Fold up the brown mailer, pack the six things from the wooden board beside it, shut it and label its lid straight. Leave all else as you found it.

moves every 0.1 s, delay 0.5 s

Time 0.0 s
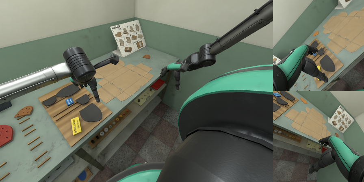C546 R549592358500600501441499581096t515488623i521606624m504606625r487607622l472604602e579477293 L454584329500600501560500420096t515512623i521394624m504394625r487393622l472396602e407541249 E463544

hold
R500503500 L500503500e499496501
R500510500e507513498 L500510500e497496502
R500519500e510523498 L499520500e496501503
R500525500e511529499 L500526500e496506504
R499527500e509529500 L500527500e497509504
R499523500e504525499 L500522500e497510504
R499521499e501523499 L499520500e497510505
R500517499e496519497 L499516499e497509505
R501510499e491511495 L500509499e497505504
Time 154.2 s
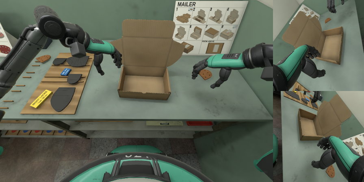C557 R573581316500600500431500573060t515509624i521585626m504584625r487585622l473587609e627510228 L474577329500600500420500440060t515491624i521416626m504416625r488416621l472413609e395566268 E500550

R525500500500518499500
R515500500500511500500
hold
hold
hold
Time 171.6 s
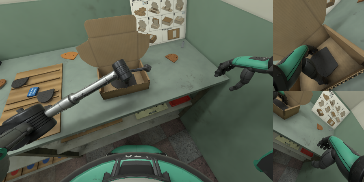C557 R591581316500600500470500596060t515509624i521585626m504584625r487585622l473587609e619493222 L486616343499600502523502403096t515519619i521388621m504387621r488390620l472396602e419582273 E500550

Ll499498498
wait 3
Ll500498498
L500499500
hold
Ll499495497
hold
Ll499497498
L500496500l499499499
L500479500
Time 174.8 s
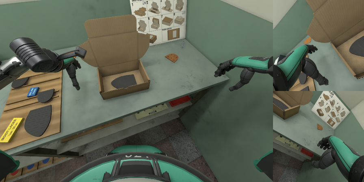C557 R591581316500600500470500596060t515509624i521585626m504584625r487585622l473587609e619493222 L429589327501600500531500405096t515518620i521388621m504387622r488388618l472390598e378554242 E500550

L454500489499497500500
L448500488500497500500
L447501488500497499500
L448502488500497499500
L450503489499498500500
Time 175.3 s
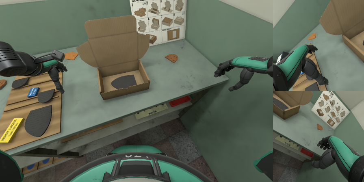C557 R591581316500600500470500596060t515509624i521585626m504584625r487585622l473587609e619493222 L414590324501600499532499405096t515518620i521388621m504387622r488388618l472390598e374516234 E500550

L466503493
L485501497500499501500
hold
hold
hold
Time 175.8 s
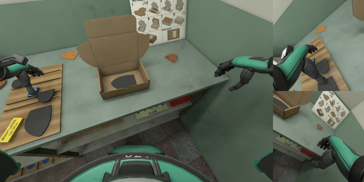C557 R591581316500600500470500596060t515509624i521585626m504584625r487585622l473587609e619493222 L388590318501600498536498407096t515518620i521388621m504387622r488388618l472390598e381496225 E500550

hold
hold
L501500501
hold
hold
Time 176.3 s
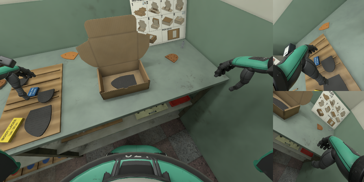C557 R591581316500600500470500596060t515509624i521585626m504584625r487585622l473587609e619493222 L384591317501600498537498407096t515518620i521388621m504387622r488388618l472390598e381496224 E500550

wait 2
Lt500499501i501501501m501501501r500505502
Lt500497502i502503502m501503502r499528502l501513506
Lt500495503i502505503m502505503r501563482l504549505
Lt500495502i502505502m502505502r502562456l507567480
L500500500i501503502r502537450l506551457
Lr501510469l503519459
Lr501501488l501502482
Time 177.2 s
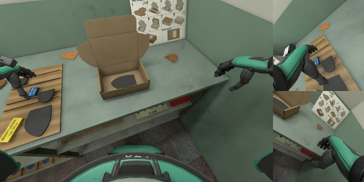C557 R591581316500600500470500596060t515509624i521585626m504584625r487585622l473587609e619493222 L385591317501600498537498407096t515518620i522389621m504388622r488391619l472391599e381496224 E500550

Lr500500496
Lr500500498l500500498
hold
hold
Ll500500499
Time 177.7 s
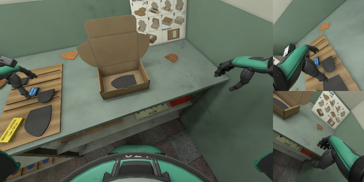C557 R591581316500600500470500596060t515509624i521585626m504584625r487585622l473587609e619493222 L385591317501600498537498407096t515512623i524394624m506393625r490460569l479461563e381496224 E500550

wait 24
L500518500500501500500t500491502i500508502m500505501
L501537500500502500500i500509502m500507501
L501547500t500493501
L500544500i500503500m500505500
L500536500t500498501i500499500m500501500
L501526500t500490501i500503500m500505500r500499498l501500498
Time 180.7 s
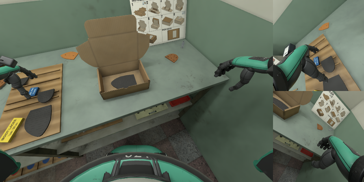C557 R591581316500600500470500596060t515509624i521585626m504584625r487585622l473587609e619493222 L384593317500600498537498407096t515510623i524396625m506394625r490460567l478461560e380498225 E500550

L501514499t500498500i500499500m500501500r500499500l501500500
Lt501490501i500503500m500504500r500500499l500500499
Lt501483501i499506500m500508500r500500497l500500497
Lt502483501m500509500r500500497l501500497
L499507499t501498500i500499499m500503500r500500502l500500502
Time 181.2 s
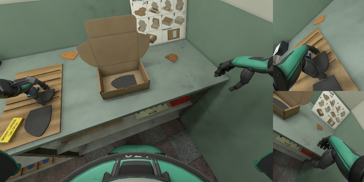C557 R591581316500600500470500596060t515509624i521585626m504584625r487585622l473587609e619493222 L385613318501600498535498407086t514504625i524403626m506402625r490460566l479461559e375513229 E500550

L499504500t502496500i501502500m500505501r500500503l500500503
L499500500t501496500i501503500m500506501
L499499500t501494501i500504500
Lt501494500i500503500m500505500
Li500504500m500505500
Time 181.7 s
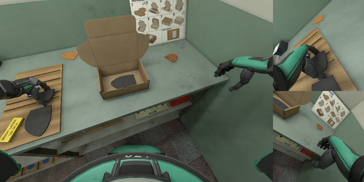C556 R591581316499600500470500596060t515509624i521585626m504584625r487585622l473587609e619493222 L385613317501600497535497406079t514501624i523408626m506406625r490460564l479461557e374513230 E500550

Lt500502500i500504500m500505500
Lt500499500i500499500m500501500
Lt501490501i500501500m500502500r500500499l500500499
Lt501482500i499505500m500504499r500500497l501500497
Lt501480499i499508500m500507499
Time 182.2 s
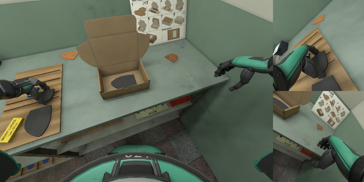C557 R591581316500600500470500596060t515509624i521585626m504584625r487585622l473587609e619493222 L385612317500600498535498407070t515496624i524412626m506411625r490460566l479461560e375513229 E500550

Lt500483499m500508499r500500497l501499497
Lt500483499i499509500m500510499r500500497l501500497
Lr500500497l500500498
Lr500500497l500500498
hold
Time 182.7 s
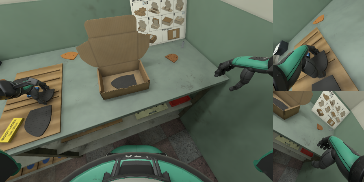C557 R591581316500600500470500596060t515509624i521585626m504584625r487585622l473587609e619493222 L385612317501600498536498407067t515494625i524412626m506412625r490460564l479461557e375513229 E500550

Lt501483499i500509500r500499497l500499498
L500499500
L500497500
L500493500m500509499r500499499l500499499
L500490500
L500487500
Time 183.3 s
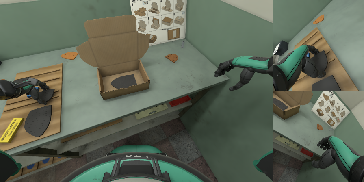C557 R591581316500600500470500596060t515509624i521585626m504584625r487585622l473587609e619493222 L385612317501600498536498407067t515494625i524412626m506412625r490460559l479460553e375513229 E500550

L500481500r499499499l500499499
L500474500
L500467499
L500466500
L500477500
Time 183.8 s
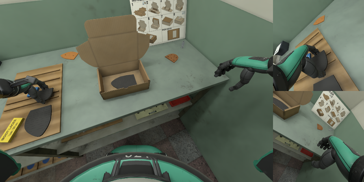C557 R591581316500600500470500596060t515509624i521585626m504584625r487585622l473587609e619493222 L385609317500600498536498407067t515494625i524412626m506412625r490458557l478459552e376510228 E500550

hold
hold
L500500500
L503498500
L520492504e500499503
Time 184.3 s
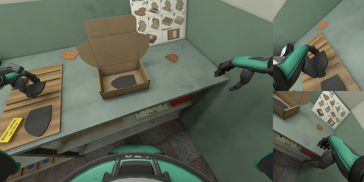C557 R591581316500600500470500596060t515509624i521585626m504584625r487585622l473587609e619493222 L384595317500600498536498407067t515494625i524412626m506412625r490458556l478458551e380499225 E500550

L538486509500501500500
L549486511
L552490511500501500500
L552495512501502500500
L551498512
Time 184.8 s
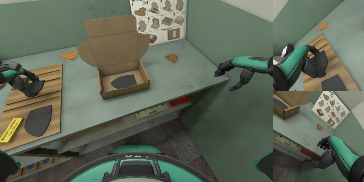C557 R591581316500600500470500596060t515509624i521585626m504584625r487585622l473587609e619493222 L388593318501600498536498407067t515494625i524412626m506412625r490458556l478458551e380498225 E500550

L542499510501501500500
L531499507
L525500506e506583513
L527500506e514570519
L537499509501501501500
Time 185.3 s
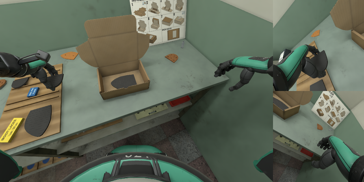C557 R591581316500600500470500596060t515509624i521585626m504584625r487585622l473587609e619493222 L414589324500600499533499406067t515494625i524412626m506412625r490458556l478458551e374515233 E500550

L547500511
L552499514501502500500
L553499514
L552499513
L552499513501501500500
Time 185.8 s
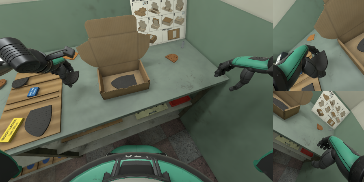C557 R591581316500600500470500596060t515509624i521585626m504584625r487585622l473587609e619493222 L430589327500600499533499406067t515494625i524412626m506412625r490458556l478458551e379555243 E500550

L552499513
L552499514501501500500
L551499514501501500500e541504532
L551500513501501500500e541500529
L551501513501501500500
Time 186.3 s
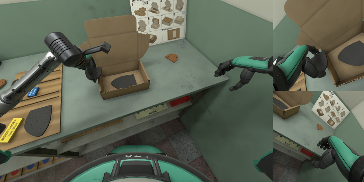C557 R591581316500600500470500596060t515509624i521585626m504584625r487585622l473587609e619492222 L456588334500600500531500405067t515494625i524412626m506412625r490458556l478458551e399572265 E500550

L548504513501501500500
L533521511
L517539509
L505550505
L500551502e494513486
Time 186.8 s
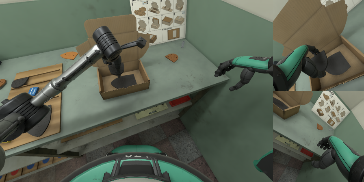C557 R591581316500600500470500596060t515509624i521585626m504584625r487585622l473587609e619492222 L483588341500600501530501405067t515494625i524412626m506412625r490458556l478458551e421575281 E500550

L498540500
L498525499
L499511499
hold
hold
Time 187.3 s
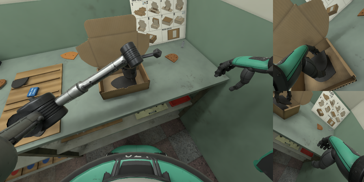C557 R591581316500600500470500596060t515509624i521585626m504584625r487585622l473587609e619492222 L493607345499600501529502404067t515494625i524412626m506412625r490458556l478458551e428579280 E500550

hold
L500500500
Lt501491500i500505500m500505500
Lt499500500i500500501m500501500
Lt500501500i500499500m500499500
Lt500501500i500498500m500498500
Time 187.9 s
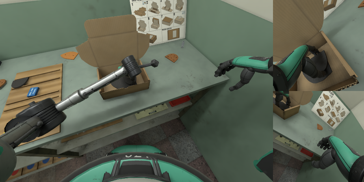C557 R591581316500600500470500596060t515509624i521585626m504584625r487585622l473587609e619493222 L493613345499600502529502404067t515494625i524412626m506412625r490458556l478458551e427581278 E500550

Lt500502500i500498500m500498500
Lt500503500i500497500m500497500
Lt500508500i500494500m500494500r500500503l501502502
Lr500501504l500501503
L500500500t500504500r501503504l501502506
Lr500501505l500501504
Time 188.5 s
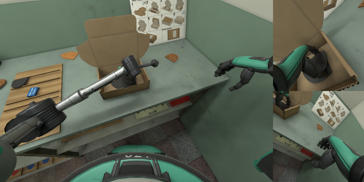C557 R591581316500600500470500596060t515509624i521585626m504584625r487585622l473587609e619493222 L493613345499600502529502404071t515496625i524410626m507409626r490458556l478458551e427581278 E500550

Lr500500504
Lr500499503l500500502
Lr500500502
Lr500500502
Ll501500501
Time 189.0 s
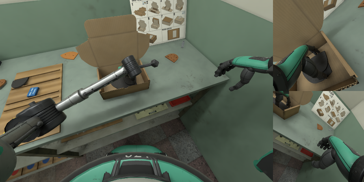C557 R591581316500600500470500596060t515509624i521585626m504584625r487585622l473587609e619493222 L493613345499600502529502404085t515504625i524404626m507404626r490460561l478460556e427581278 E500550

hold
hold
Ll500501501
L499500499
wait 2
L500499500
L500496500t500503500i499497500m500497500
L500480500
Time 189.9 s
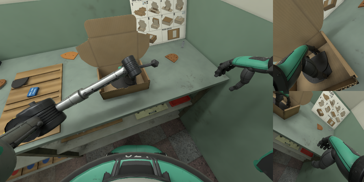C557 R591581316500600500470500596060t515509624i521585626m504584625r487585622l473587609e619492222 L492613345499600502529502404085t515503625i524404626m507404626r490459566l479461559e427581278 E500550

L500462500
L500451500
L498451499e502484515
L486460491499496500500t500499500
L470472484499492501500
L457486480499488501500
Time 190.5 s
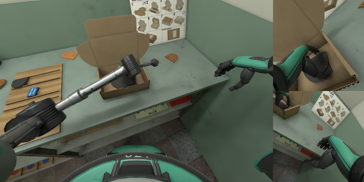C557 R591581316500600500470500596060t515509624i521585626m504584625r487585622l473587609e619493222 L492608345500600502529502404090t515506625i524401626m507401626r490459566l479461560e427579280 E500550

L450496480499486500500e461492487
L446501479499485500500e448476489
L444501480499484501500e444466487
L444501480498484501500e450469482
L445501480498485501500e457475475
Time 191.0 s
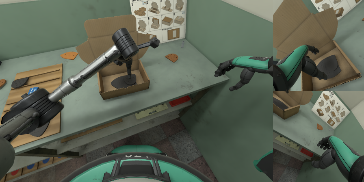C557 R591581316500600500470500596060t515509624i521585626m504584625r487585622l473587609e619493222 L484588341499600502536502407090t515505625i523401626m507401626r490459566l479461560e422575281 E500550

L446501479498485500500e462481470
L445500480498484500500e465482466
L444501483498484501500e468481465
L444501489499485501500
L444501498499485501500
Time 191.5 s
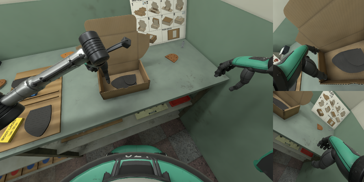C557 R591581316500600500470500596060t515509624i521585626m504584625r487585622l473587609e619493222 L457588331499600501559501420090t515505625i523401626m507401626r490459566l479461560e397563272 E500550

L444500506499485501500
L443500510499484501500
L443500511499484501500
L443499511499485501500
L444499511499485501500
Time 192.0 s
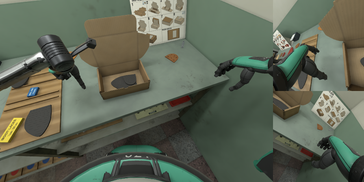C557 R591581316500600500470500596060t515509624i521585626m504584625r487585622l473587609e619493222 L429589323499600499579500438090t515505625i523401626m507401626r490459566l479461560e381552255 E500550

L444500511500485501500
L443500511500485501500
L444500511500485501500
L444500511500485501500e501498505
L444500511500485501500e503502510
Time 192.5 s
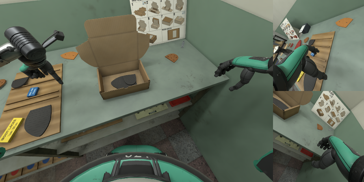C557 R591581316500600500470500596060t515509624i521585626m504584625r487585622l473587609e619493222 L400589327499600496592500462090t515505625i523401626m507401626r490459566l479461560e377545248 E500550

L444501511500485501500e506507515
L444503511499485501500e509510520
L443502512500485501500e511508525
L444503512500485502500e514506530
L448503511500486502500
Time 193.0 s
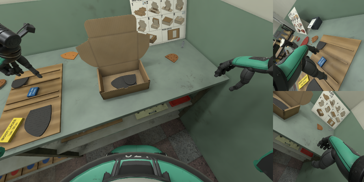C557 R591581316500600500470500596060t515509624i521585626m504584625r487585622l473587609e619493222 L370589333500600495599500488090t515505625i523401626m507401626r490459566l479461560e377544249 E500550

L468501508500491502500
L488500504
hold
hold
hold
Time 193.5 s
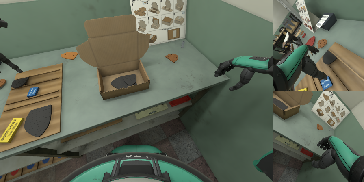C557 R591581316500600500470500596060t515509624i521585626m504584625r487585622l473587609e619492222 L341590338502600494599499515090t515505625i523401626m507401626r490459566l479461560e383547263 E500550

hold
hold
L500500501
hold
hold
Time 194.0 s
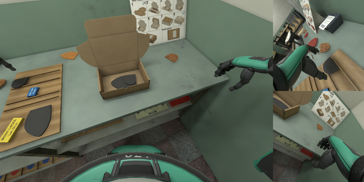C557 R591581316500600500470500596060t515509624i521585626m504584625r487585622l473587609e619492222 L336590339501600494598501521090t515505625i523401626m507401626r490459566l479461560e385547265 E500550

hold
L501518499
L502537499500499500500
L502547499
L501544500500499500500
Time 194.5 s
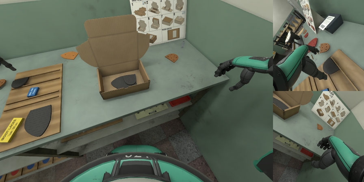C557 R591581316500600500470500596060t515509624i521585626m504584625r487585622l473587609e619493222 L336591340500600494598501520090t515505625i523401626m507401626r490459566l479461560e385547265 E500550

L500536499
L501527500
L500514500
hold
hold
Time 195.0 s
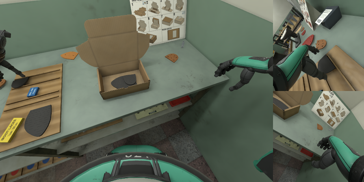C557 R591581316500600500470500596060t515509624i521585626m504584625r487585622l473587609e619493222 L336607339501600493598501522090t515505625i523401626m507401626r490459566l479461560e387553266 E500550

hold
L500501500t500498500i500501500m500502500
L501499500t500495500i500503500m500504500
Lm500504500
Lt500495500i500503499m500505500
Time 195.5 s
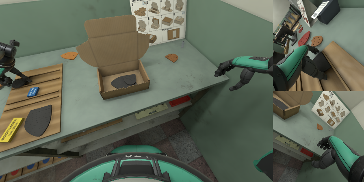C557 R591581316500600500470500596060t515509624i521585626m504584625r487585622l473587609e619493222 L336614339501600494598500522090t515506624i523401626m507401626r490459566l479461560e389555267 E500550

Lt501494500i500503499m500505499
Li500503500m500505500
Lt500493500i500506500m500505500
Lt500493500m500505500
Lt500493500i500505500m500501500
Lt500497501i500501500
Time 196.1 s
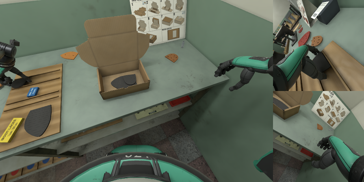C557 R591581316500600500470500596060t515509624i521585626m504584625r487585622l473587609e619493222 L336613339501600493598501522080t515502624i523406625m507407625r490459566l479461560e389555267 E500550

Lt501491501i500504500m500504500r500500499l500499499
Lt501484500i500507500m500507499r500500497l501500497
Lt501480499i500509500m500508499l501499497
Li499510500r500500497
Lt501480499i499512500m500508499r500500497l501499498
